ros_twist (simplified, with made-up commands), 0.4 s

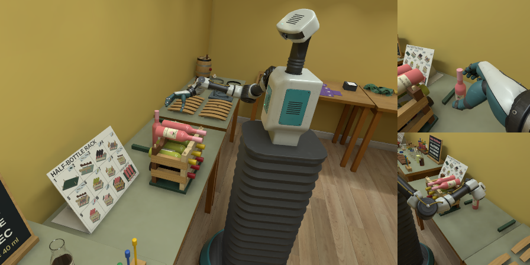R 528 -390 258, 23 67 -71, 95 -1 31, 77, tips 15 0 125, 22 93 125, 4 92 126, -12 93 122, -27 91 108. Base. Camera 327 1061 902, 2 -88 -48, -100 -7 7

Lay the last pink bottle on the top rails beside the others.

twist: {linear: {x: 0.029, y: -0.026, z: -0.104}, angular: {x: 0.50, y: 0.08, z: -0.49}}
gripper: {position: 0.077}
thumb: {thumb_x: 0.000, thumb_y: 0.000, thumb_z: 0.000}
index: {index_x: 0.000, index_y: 0.000, index_z: 0.000}
middle: {middle_x: 0.000, middle_y: 0.000, middle_z: 0.000}
ring: {ring_x: 0.000, ring_y: 0.000, ring_z: 0.000}
little: {little_x: 0.000, little_y: 0.000, little_z: 0.000}
cmd_vel: {linear: {x: 0.000, y: 0.000}, angular: {z: 0.000}}
